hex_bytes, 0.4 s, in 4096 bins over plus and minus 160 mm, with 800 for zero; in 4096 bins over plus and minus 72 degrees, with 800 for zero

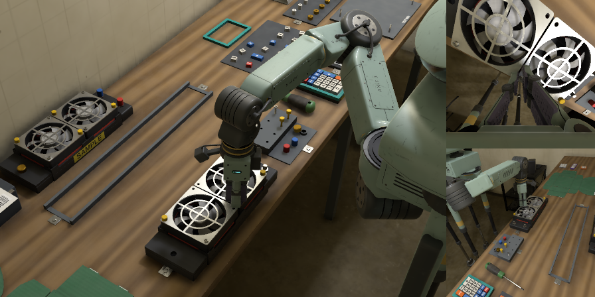R 33 946 858, 0 100 -1, 4 1 100, 7. Base. Camera 1025, 0 68 73, 100 -1 0

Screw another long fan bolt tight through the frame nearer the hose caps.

7E483C7FE7FD804D2CFFF800800800
